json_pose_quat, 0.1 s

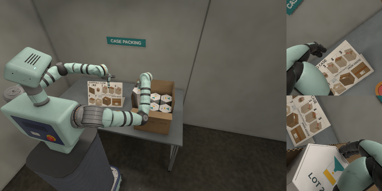R 519 -338 467, 1 3 -100, 82 58 2, 81, tips 13 -18 99, 18 97 100, 3 93 103. L 473 -100 526, 2 -2 -100, -96 -29 -2, 81, tips 13 32 89, 18 -110 90, 4 -111 90. Base. Camera -344 -592 1157, 74 19 -64, 25 -97 0
{"right": {"position": [0.519, -0.338, 0.467], "rotation": [0.002, -0.460, -0.888, -0.013], "gripper": 0.081, "thumb": [0.013, -0.018, 0.099], "index": [0.018, 0.097, 0.100], "middle": [0.003, 0.093, 0.103]}, "left": {"position": [0.473, -0.100, 0.526], "rotation": [0.000, 0.803, -0.595, 0.015], "gripper": 0.081, "thumb": [0.013, 0.032, 0.089], "index": [0.018, -0.110, 0.090], "middle": [0.004, -0.111, 0.090]}, "base": [0.000, 0.000, 0.000]}

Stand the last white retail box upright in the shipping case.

{"right": {"position": [0.516, -0.338, 0.419], "rotation": [0.002, -0.460, -0.888, -0.011], "thumb": [0.013, 0.008, 0.105], "index": [0.017, 0.080, 0.105], "middle": [0.004, 0.080, 0.105]}, "left": {"position": [0.473, -0.099, 0.526], "middle": [0.003, -0.111, 0.090]}}
